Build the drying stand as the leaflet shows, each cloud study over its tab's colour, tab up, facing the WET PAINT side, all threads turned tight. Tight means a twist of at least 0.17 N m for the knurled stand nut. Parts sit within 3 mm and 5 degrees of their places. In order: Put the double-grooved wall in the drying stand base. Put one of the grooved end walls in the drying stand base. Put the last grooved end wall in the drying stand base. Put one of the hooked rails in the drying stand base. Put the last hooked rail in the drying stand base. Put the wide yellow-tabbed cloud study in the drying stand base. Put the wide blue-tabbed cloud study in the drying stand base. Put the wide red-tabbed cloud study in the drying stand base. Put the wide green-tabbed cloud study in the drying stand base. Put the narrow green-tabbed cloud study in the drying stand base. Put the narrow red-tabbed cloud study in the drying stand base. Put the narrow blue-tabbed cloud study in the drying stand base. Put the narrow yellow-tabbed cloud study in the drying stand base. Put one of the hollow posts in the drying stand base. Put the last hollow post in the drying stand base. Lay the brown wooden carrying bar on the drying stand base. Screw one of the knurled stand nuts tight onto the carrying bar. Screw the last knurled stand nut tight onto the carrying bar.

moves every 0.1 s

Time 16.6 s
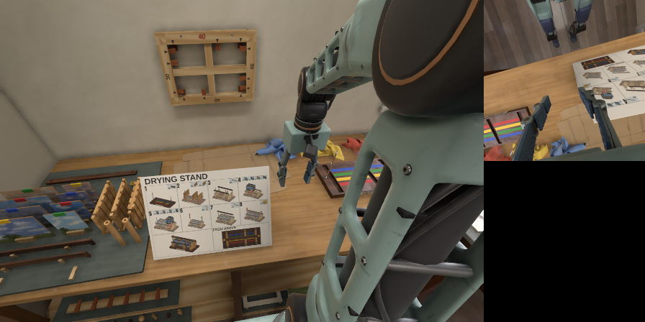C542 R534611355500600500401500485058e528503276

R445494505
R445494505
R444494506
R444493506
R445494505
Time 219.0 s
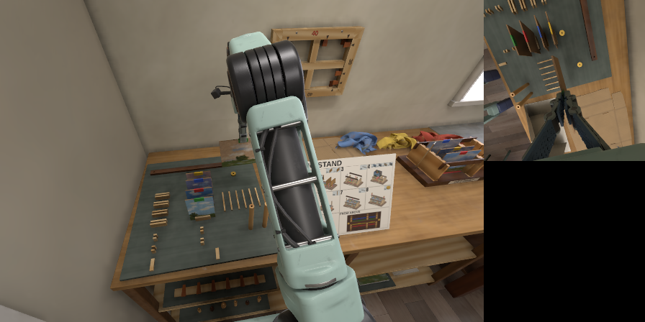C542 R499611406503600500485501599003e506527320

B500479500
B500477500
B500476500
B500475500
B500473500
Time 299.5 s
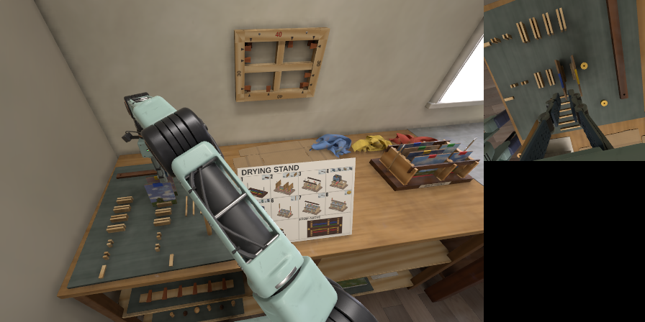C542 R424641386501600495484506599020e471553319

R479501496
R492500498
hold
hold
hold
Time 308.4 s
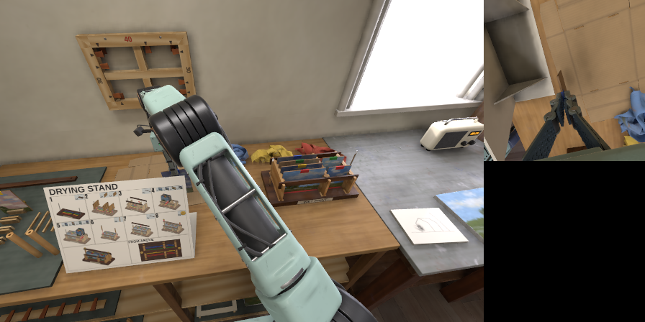C542 R434637389502600495484505599003e476546319

B500471501
B500472501
B500474500
B500475500
B500477500
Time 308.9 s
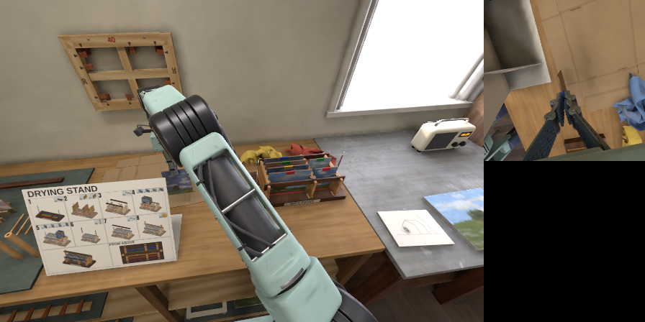C542 R434637389502600495484505599003e476546319

B500479500
B500480500
B500482500
B500484500
B500486500
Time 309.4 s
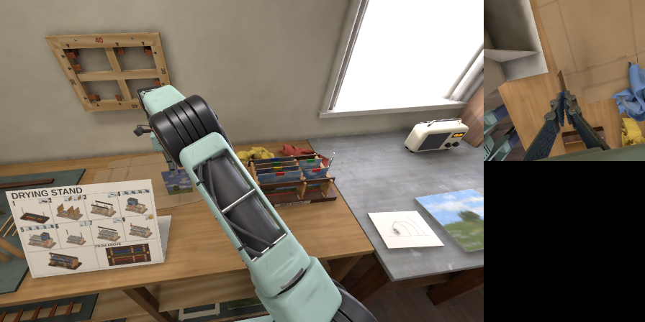C542 R434637389502600495484505599003e476546319

B500488500
B500490500
B500492500
B500493501
B500495501
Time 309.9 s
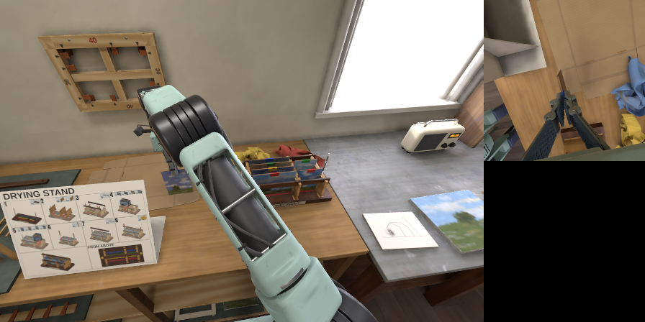C542 R434637389502600495484505599003e476546319

hold
hold
hold
R503482501
R507464502
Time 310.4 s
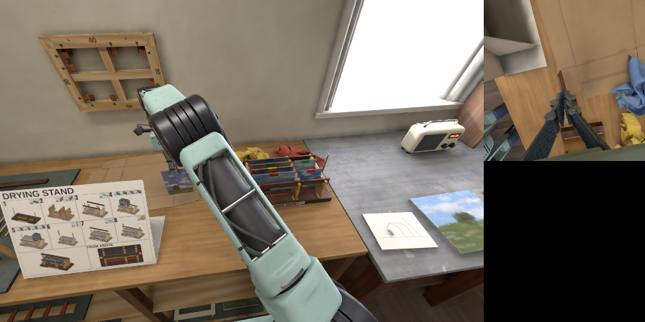C542 R434634389502600495484505599003e477545319

R515453503
R522453505
R531456508500501499500
R538461510
R543467511500500499500
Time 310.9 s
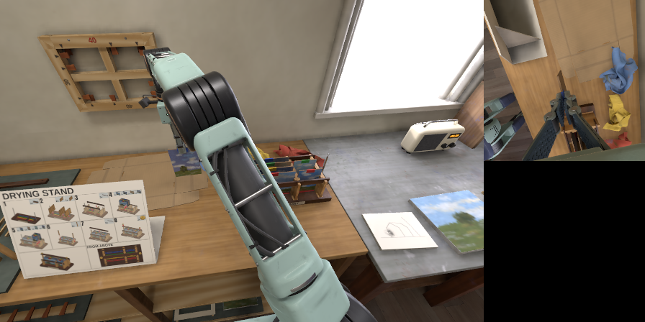C542 R448611393502600496485504599003e485536317

R546472512501500499500
R548477512501500498500
R549479512
R551483513500501498500
R552486513
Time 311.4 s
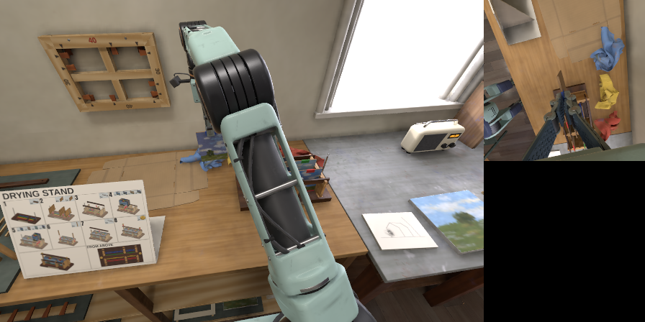C542 R473598399504600497485504599003e496529318

R552487513501500499500
R552489513501500499500
R553490513501501498500
R553492514
R552493514501500499500
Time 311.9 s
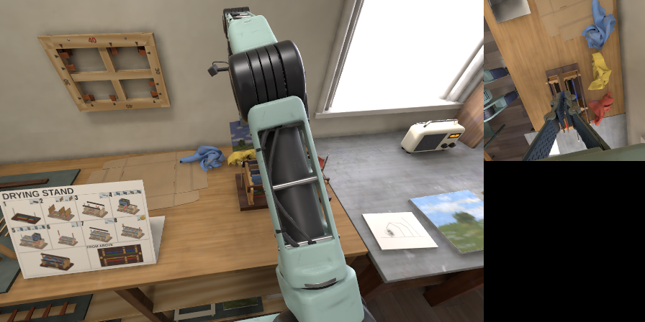C542 R502592407506600498486502599003e507528321

R553494514501500499500
R553495513501500498500
R554497513
R553499514501501499500
R554501514501501499500
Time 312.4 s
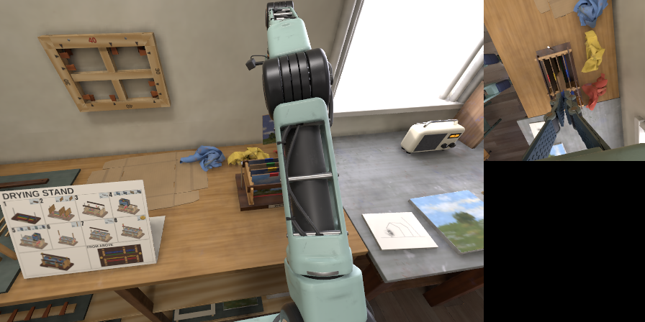C542 R528590413507600500486501599003e519532327

R554504514501501498500
R552508513
R549516513501500498500
R544526512
R530538508
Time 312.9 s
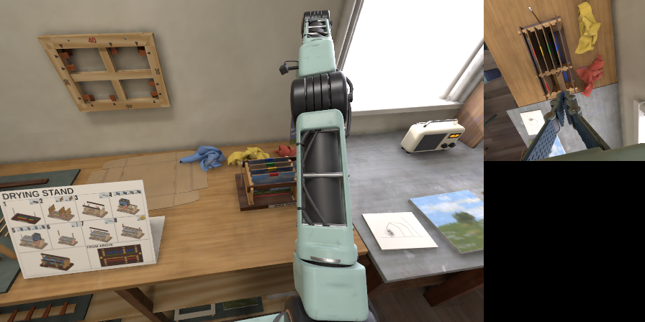C542 R558597421509600501487500599003e533543336

R515547504
R504546501
R500539500
R499522500
R499507500
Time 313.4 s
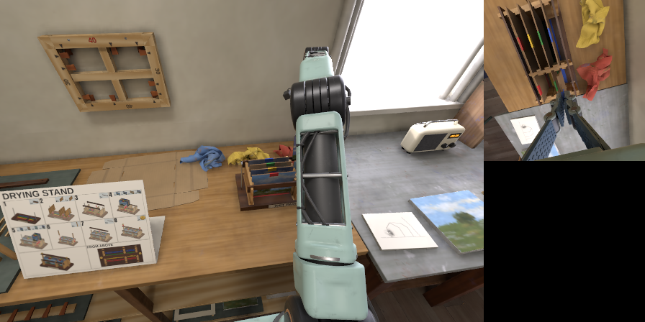C542 R562618422510600501487500599003e532544336

hold
hold
hold
R500504499
R500508499
R500509499
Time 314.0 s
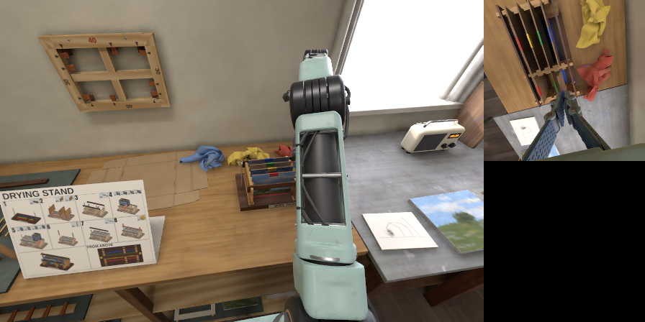C542 R562619422510600501487500599003e532543336

R499507500
R497504500
R495503499
R497504499
R500507500500500501500
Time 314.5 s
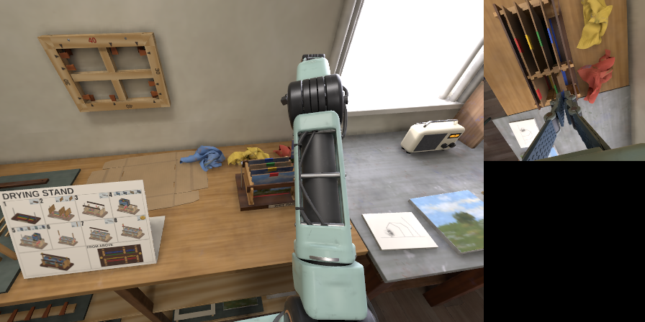C542 R561623421510599501487500599003e531543336

R504508501500500503500
R506509501500500505500
R509514501499500507500
R510520501499500507500
R507528501500500505500
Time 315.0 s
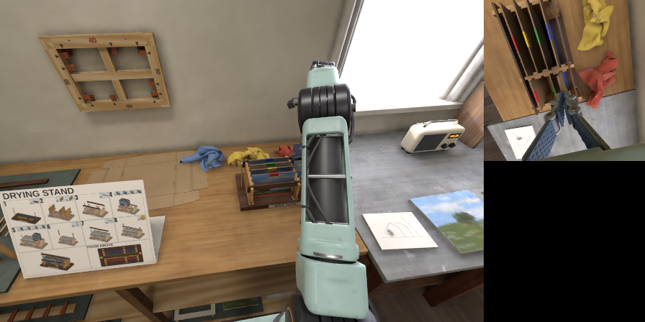C542 R564630422501600500487500599003e538548338

R502531501
R499532500
R500528500500500499500
R500521500
R500512500
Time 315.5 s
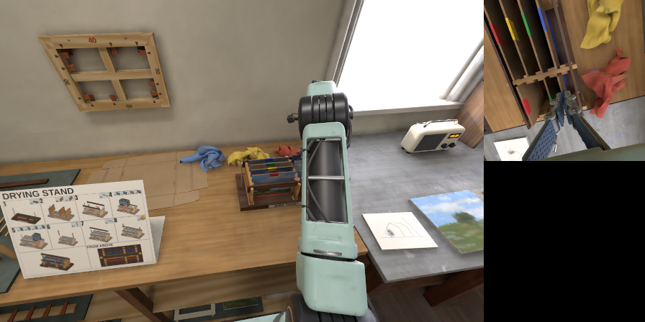C542 R565644422499600500487500599003e538553341

R500505500
hold
hold
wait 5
R500500500500500500514
hold
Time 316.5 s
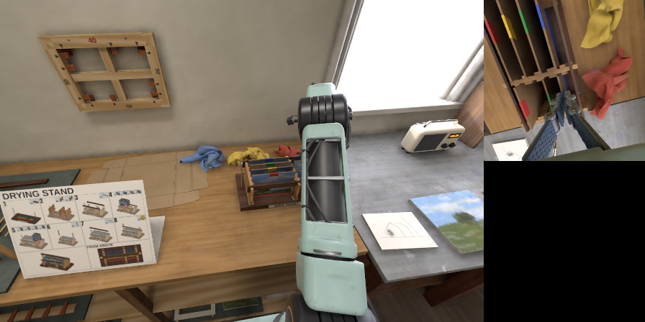C542 R565646422499600500487499599003e538553341

hold
hold
hold
hold
R500490500
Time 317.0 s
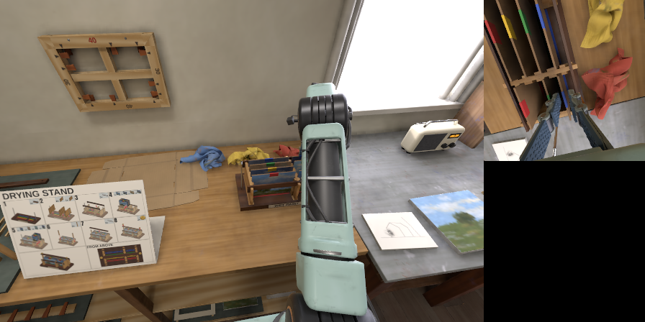C542 R565646422499600500487499599020e539553341

R500474500
R494461500
R483458501
R470465503
R458477504
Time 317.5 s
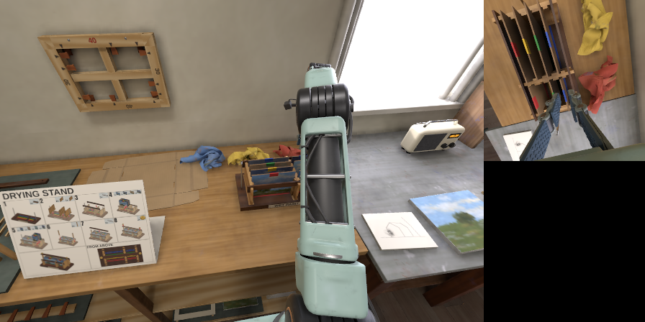C542 R558628423499600501487499599020e535547338

R450489502
R447497500
R448502499500499500500
R448506497
R448510494
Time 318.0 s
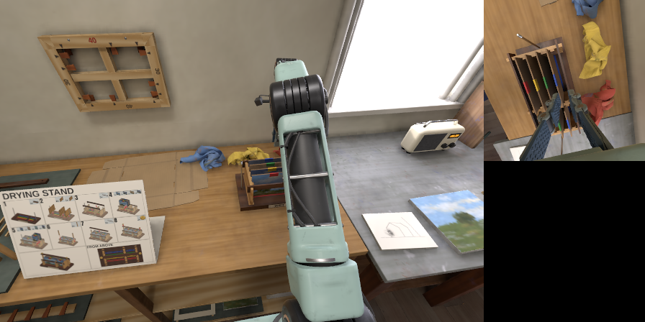C542 R530627423500600501486499599020e521543336

R449511492
R450511491
R450512488500499500500
R451512486
R451512485
